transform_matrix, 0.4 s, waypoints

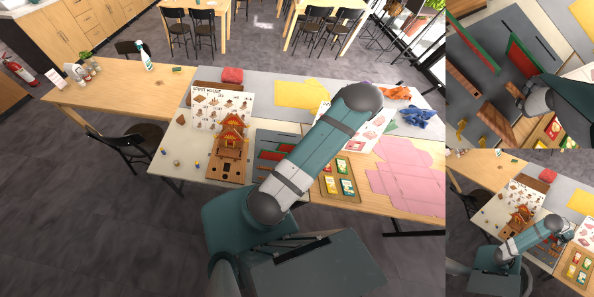R 259 -405 85, -56 23 -80, 74 -31 -60, 1, tips 19 58 116, 22 73 99, 5 75 105. Base. Head -17 58. Camera 6 153 864, 51 -15 -85, -29 -96 0
matrix: 0.382 0.739 -0.555 0.259 0.924 -0.306 0.228 -0.405 -0.001 -0.600 -0.800 0.085; gripper: 0.001; thumb: 0.019 0.058 0.116; index: 0.022 0.073 0.099; middle: 0.005 0.075 0.105
base: 0.000 0.000 0.000
head: -0.296 1.012

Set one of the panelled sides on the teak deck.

matrix: 0.382 0.738 -0.556 0.259 0.924 -0.306 0.230 -0.404 0.000 -0.601 -0.799 0.106; gripper: 0.000; thumb: 0.023 0.076 0.101; index: 0.022 0.070 0.099; middle: 0.005 0.072 0.105
